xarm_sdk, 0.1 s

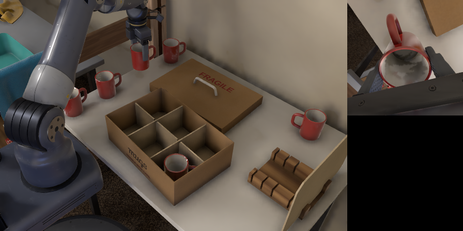R 601 261 134, 0 0 -100, -17 -98 0, 70. Base. Camera -147 -693 914, 51 53 -68, 72 -70 0
arm.set_servo_cartesian([601.3, 260.7, 134.3, -179.8, 0.0, -10.0])
arm.set_gripper_position(539)
base.move(0.0, 0.0, 0.0)

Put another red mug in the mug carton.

arm.set_servo_cartesian([593.4, 237.5, 183.5, -179.9, 0.1, -12.4])
arm.set_gripper_position(463)
base.move(-0.2, 0.1, 0.0)
